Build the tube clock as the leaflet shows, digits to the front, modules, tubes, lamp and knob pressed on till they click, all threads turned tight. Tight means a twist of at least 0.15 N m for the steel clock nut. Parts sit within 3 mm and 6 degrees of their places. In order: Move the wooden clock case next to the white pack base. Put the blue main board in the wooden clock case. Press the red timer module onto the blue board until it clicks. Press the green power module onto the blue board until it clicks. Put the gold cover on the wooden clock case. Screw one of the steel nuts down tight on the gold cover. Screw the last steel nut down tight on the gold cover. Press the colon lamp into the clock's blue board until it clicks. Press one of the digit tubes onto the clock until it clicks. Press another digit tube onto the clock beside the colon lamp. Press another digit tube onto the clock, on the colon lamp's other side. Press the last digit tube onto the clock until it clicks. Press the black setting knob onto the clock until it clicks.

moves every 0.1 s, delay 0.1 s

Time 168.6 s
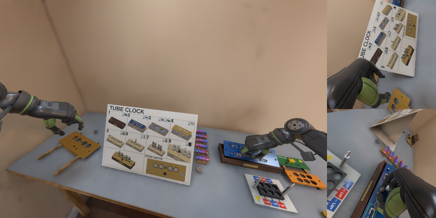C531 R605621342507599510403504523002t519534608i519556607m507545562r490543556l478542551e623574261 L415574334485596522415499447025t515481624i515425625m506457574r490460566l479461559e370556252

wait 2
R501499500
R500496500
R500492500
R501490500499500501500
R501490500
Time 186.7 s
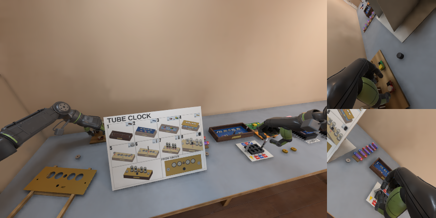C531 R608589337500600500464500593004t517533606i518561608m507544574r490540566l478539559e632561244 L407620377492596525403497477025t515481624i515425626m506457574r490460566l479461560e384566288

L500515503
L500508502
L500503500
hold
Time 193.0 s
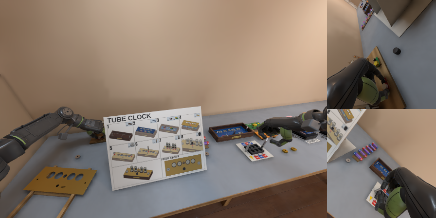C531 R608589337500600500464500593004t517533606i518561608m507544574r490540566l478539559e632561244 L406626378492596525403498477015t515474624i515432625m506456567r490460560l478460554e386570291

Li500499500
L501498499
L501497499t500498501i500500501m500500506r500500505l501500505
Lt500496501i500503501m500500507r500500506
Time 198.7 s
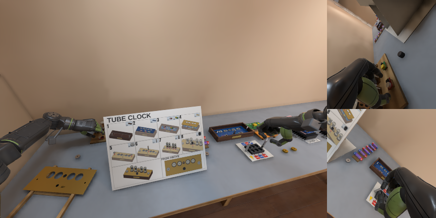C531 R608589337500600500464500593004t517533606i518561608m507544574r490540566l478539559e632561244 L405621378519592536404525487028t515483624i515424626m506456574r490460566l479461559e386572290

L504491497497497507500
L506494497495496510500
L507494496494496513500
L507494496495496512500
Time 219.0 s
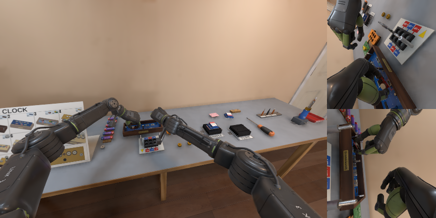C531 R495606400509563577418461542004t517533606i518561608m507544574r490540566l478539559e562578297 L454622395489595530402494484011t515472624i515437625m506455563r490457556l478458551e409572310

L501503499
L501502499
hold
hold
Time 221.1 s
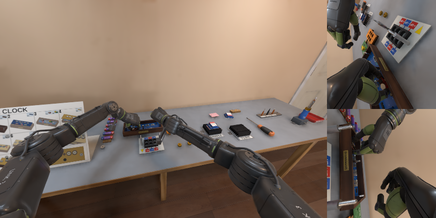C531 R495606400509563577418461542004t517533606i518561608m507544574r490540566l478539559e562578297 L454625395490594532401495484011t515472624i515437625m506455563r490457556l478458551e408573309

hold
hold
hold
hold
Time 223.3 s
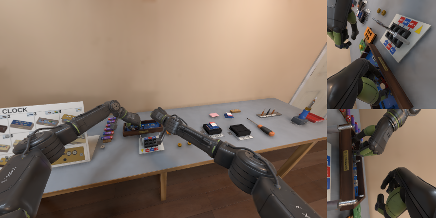C531 R495606400509563577418461542004t517533606i518561608m507544574r490540566l478539559e562578297 L454625395483594530402488484010t515472624i515436624m506457572r490459564l479461558e409572310

L502499499499500507500m500500497r500500497l501500498
L502499499499500506500m500500497r500499497l500499498
L501499499499500504500t500493498i500506498l500499498
Lt501495499i500504499m500500497r500499497l500500498
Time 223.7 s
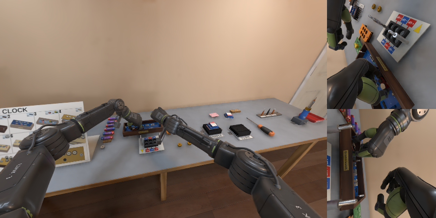C531 R494606400509563577418461542004t517533606i518561608m507544574r490540566l478539559e562578297 L454625395474592529404478484010t515472624i516437625m506457567r490459559l479460554e412570312

Lt501497499i500503499m500499498r500499498l500499498
Li500502500m500499499r500499499l500499500
Lt500498500m500499500
L501499498t500499500i500501500m500500501r500500501l500501501
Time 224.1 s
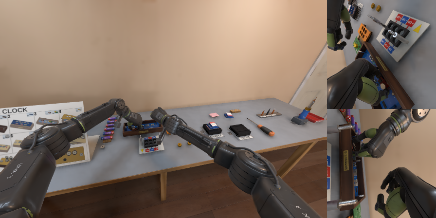C531 R494606400509563577418461542004t517533606i518561608m507544574r490540566l478539559e562578297 L454625395474592529404478484011t516472624i515436625m507456565r490458557l478459552e413570313

L502499498t500501500i500499500m500501501
L503499499t500503500i500497500r500501500
L504499499
hold
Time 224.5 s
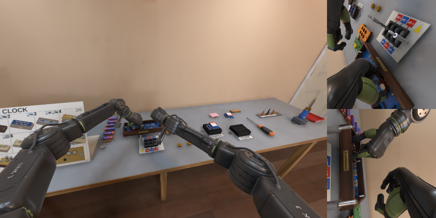C531 R494606400509563577418461542004t517533606i518561608m507544574r490540566l478539559e562578297 L455625395474592529404478484014t515474624i515434625m507457566r490458558l478460553e413570313

hold
hold
hold
hold
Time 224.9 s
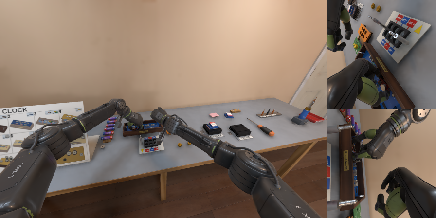C531 R494606400509563577418461542004t517533606i518561608m507544574r490540566l478539559e562578297 L455625395474592529404478484016t515476624i515433625m507457566r490459558l478460553e413570313

Lt500496500i500504500m500500509r500501508l501501507
L500498498
hold
Lt500501500i500499500
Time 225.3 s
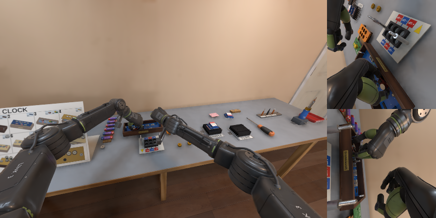C531 R494606400509563577418461542004t517533606i518561608m507544574r490540566l478539559e562578297 L455625395474592529404478484012t515473624i515435625m507457573r490460565l479461559e413570313

L501498499t500497499i501504499m500499499l500500499
Lt500494499i501507498m500500497r500500497l500500497
Ll501500497
Lt500494499m500500497
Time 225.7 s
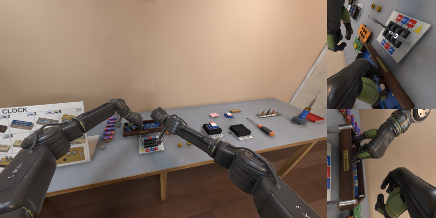C531 R494606400509563577418461542004t517533606i518561608m507544574r490540566l478539559e562578297 L455625395474592529404478484011t515473624i516436625m507456572r490460564l479461558e413570313

Lm500500497r500500497l501499497
Lt501494499m500500497
Lm500500497r500500497
Lm500500497r500500497l500500498
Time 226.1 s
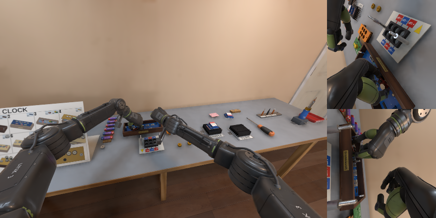C531 R494606400509563577418461542004t517533606i518561608m507544574r490540566l478539559e562578297 L455625395474592529404478484011t515472624i516436625m507457569r490460561l479460555e413570313

L500497498
L500496498501500499500m500500497r500499498l500499498
L499496498504501497500
L498497498506502496500
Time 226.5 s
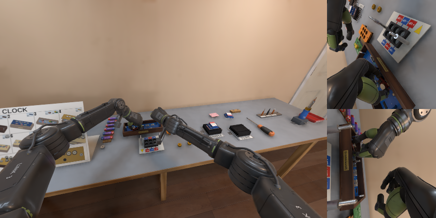C531 R494606400509563577418461542004t517533606i518561608m507544574r490540566l478539559e562578297 L455624395475592530404479484011t515472624i516436625m507456566r491459558l479460553e412570312

L497497498508502494500m500499499r499499499
L498498498508502494500
L498499497506502496500
L500499498504501497500
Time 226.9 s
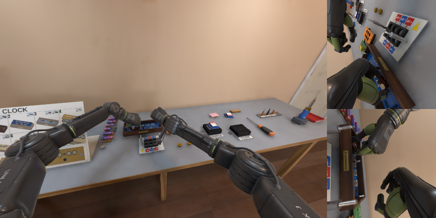C531 R494606400509563577418461542004t517533606i518561608m507544574r490540566l478539559e562578297 L454624395483590541402488485011t515472624i516436625m507456564r490458558l479459552e406572308

hold
hold
hold
hold
L500499498500501500500
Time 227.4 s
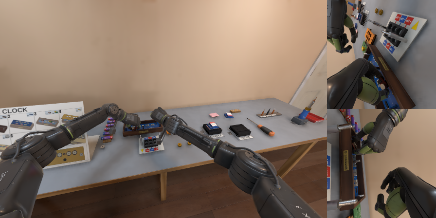C531 R495606400509563577418461542004t517533606i518561608m507544574r490540566l478539559e562578297 L454624395485589543401491486011t515472624i516436625m507455564r490458557l479459552e404573307

L500500498
L500500499
L500500499
hold
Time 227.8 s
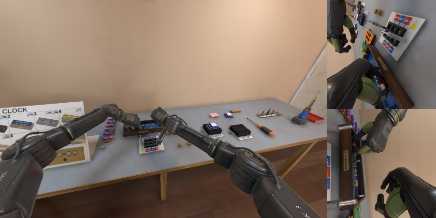C531 R495606400509563577418461542004t517533606i518561608m507544574r490540566l478539559e562578297 L454625395486589543401491487011t515472624i516436625m507455564r490458557l479459552e404574307

L500500499
hold
L501498499
hold
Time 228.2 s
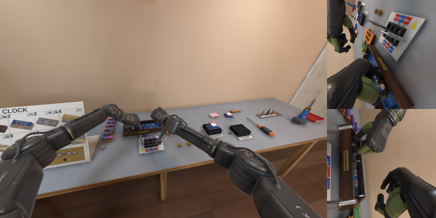C531 R495606400509563577418461542004t517533606i518561608m507544574r490540566l478539559e562578297 L454625395486589543401491487011t515472624i515436625m507455564r490458557l479459552e404574307

hold
hold
hold
hold
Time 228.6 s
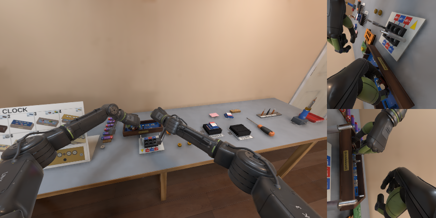C531 R494606400509563577418461542004t517533606i518561608m507544574r490540566l478539559e562578297 L454625395486589543401491487011t515472624i515436625m507455564r490458557l479459552e405574307

hold
hold
L501498499
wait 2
L501499499
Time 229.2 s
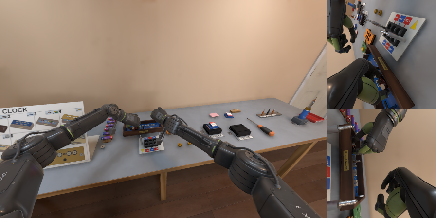C531 R495606400509563577418461542004t517533606i518561608m507544574r490540566l478539559e562578297 L454625395486589543401491487011t515472624i515436625m507455564r490458557l479459552e405574307

L501500499
hold
L501500499
L500501499
L501499499t500493498r500499500
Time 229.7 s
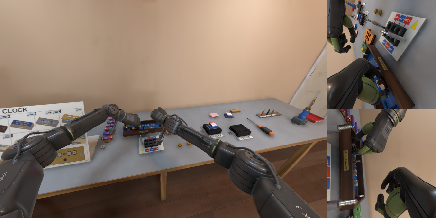C531 R495606400509563577418461542004t517533606i518561608m507544574r490540566l478539559e562578297 L454625395486589543401491486011t515472624i515437625m507455564r490458557l479459552e405574307

hold
hold
hold
L500498498
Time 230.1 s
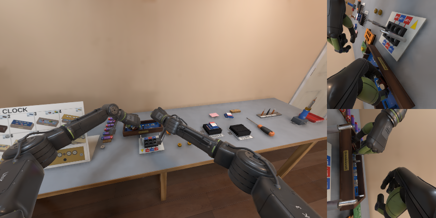C531 R495606400509563577418461542004t517533606i518561608m507544574r490540566l478539559e562578297 L454625395486589543401491487011t515472624i515437625m507455564r490458558l479459552e405574307

hold
hold
L500499499500500498500
L500499499501499495500
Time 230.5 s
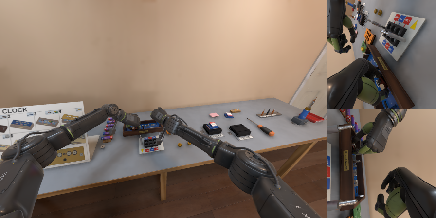C531 R495606400509563577418461542004t517533606i518561608m507544574r490540566l478539559e562578297 L454625395486589543401491487011t515472624i515436625m507455564r490458558l479459552e405574307

L499500499501499493500
L499500499501499494500
L500500499501500496500
L501499499500500500500
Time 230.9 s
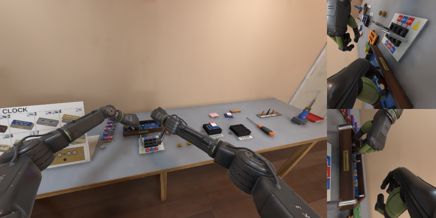C531 R495606400509563577418461542004t517533606i518561608m507544574r490540566l478539559e562578297 L454625395493590544401499485011t515472624i515436625m507455564r490458558l479459552e403576305

hold
hold
hold
hold
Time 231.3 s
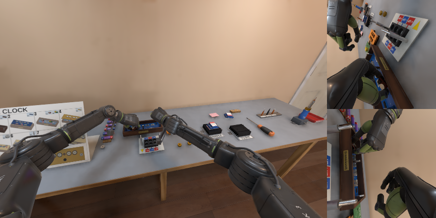C531 R495606400509563577418461542004t517533606i518561608m507544574r490540566l478539559e562578297 L454625395493590544401499485011t515472624i515436625m507455564r490458558l479459552e403576305

hold
L501497498501500498500t502494499
hold
L501497498
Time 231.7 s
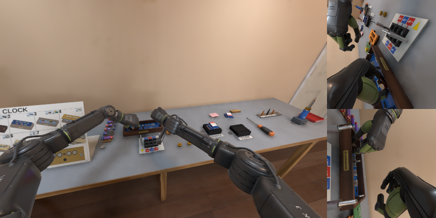C531 R495606400509563577418461542004t517533606i518561608m507544574r490540566l478539559e562578297 L454625395494590544401501485011t515472624i515436625m507455564r490458558l479459552e403576305

L502497498501501500500
hold
hold
hold
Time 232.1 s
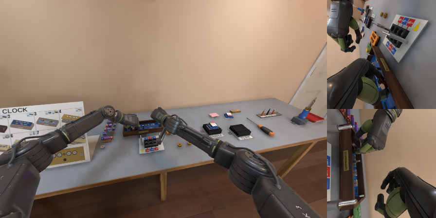C531 R495606400509563577418461542004t517533606i518561608m507544574r490540566l478539559e562578297 L454624394495589545401501486011t516472624i515436625m507455564r490458558l479459552e402576304

hold
L500499499500499501500
hold
L501499499500500501500
L501500499
L501500499500500501500
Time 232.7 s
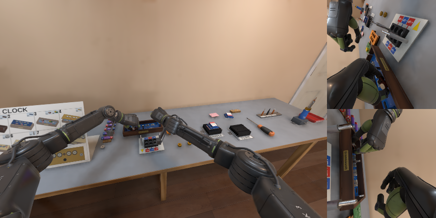C531 R495606400509563577418461542004t517533606i518561608m507544574r490540566l478539559e562578297 L454625395494589545401500485011t516472624i515436625m507455564r490458558l479459552e402576304

hold
L501500499
hold
L500500499
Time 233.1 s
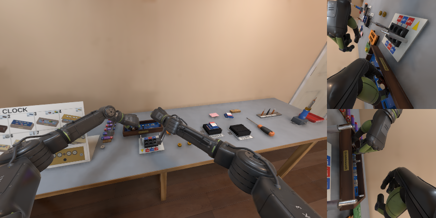C531 R495606400509563577418461542004t517533606i518561608m507544574r490540566l478539559e562578297 L454625395493589545401499485011t516472624i515436625m507455564r490458558l479459552e403576305

L501499499
L501498499
hold
hold
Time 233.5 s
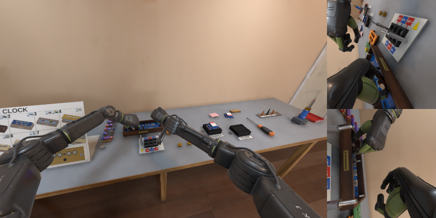C531 R495606400509563577418461542004t517533606i518561608m507544574r490540566l478539559e562578297 L454625395493589544401499485011t516472624i515436625m507455564r490458558l479459552e403576305

hold
Lt499494498
Lt499491498i501508499r500500499
L500499498i501508498m500500499l500499499
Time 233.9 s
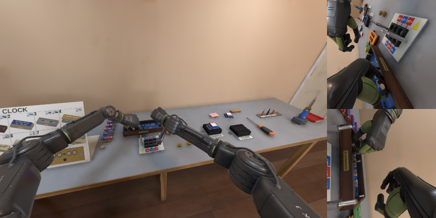C531 R495606400509563577418461542004t517533606i518561608m507544574r490540566l478539559e562578297 L454625395493589544401499485011t516472624i515436625m507455564r490458558l479459552e403576305

Li501509498r500499499
L501500499t501491498r500499499
hold
hold
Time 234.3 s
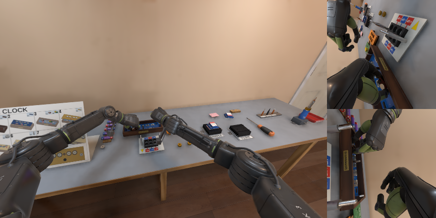C531 R495606400509563577418461542004t517533606i518561608m507544574r490540566l478539559e562578297 L454625395493589545401499485011t515471624i515436625m507455563r490457557l478458551e403576305

L500499498
L500500498
L501500498
L501500498
